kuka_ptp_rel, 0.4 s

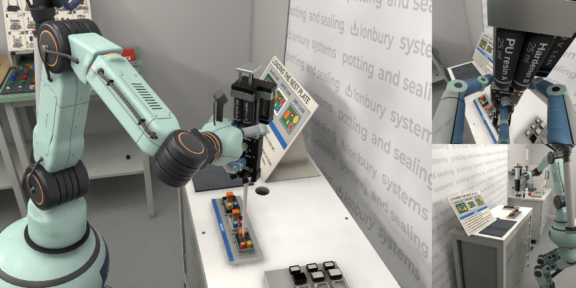R joints 55 3 106 76 97 -6, 399 -145 366, 63 72 -30, 61 -69 -38, 75, tips 0 -29 146, 27 33 145, -57 33 146. Torso joints 200. Base. Camera 185 -920 845, 17 83 -53, 98 -20 0

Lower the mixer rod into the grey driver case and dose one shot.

PTP_REL {A1 -0.16, A2 0.46, A3 1.08, A4 -0.13, A5 -0.51, A6 -1.47}
GRIP(60.8)
